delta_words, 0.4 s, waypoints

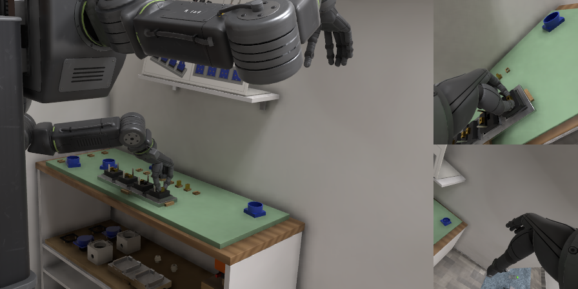R 214 95 1028, 0 100 0, 68 0 73, 81, tips 13 -10 103, 18 89 104, 3 90 105, -11 90 102, -24 88 86. L -122 490 1331, 0 100 2, -66 2 -75, 3, tips 13 -28 104, 13 -50 104, 5 -37 58, -8 -34 51, -18 -34 46. Base. Camera 550, 2 26 97, 100 -6 0

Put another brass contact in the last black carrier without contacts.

L right 0 open 3t500501500i500499500m500500500r500500500l501500501 B500500500
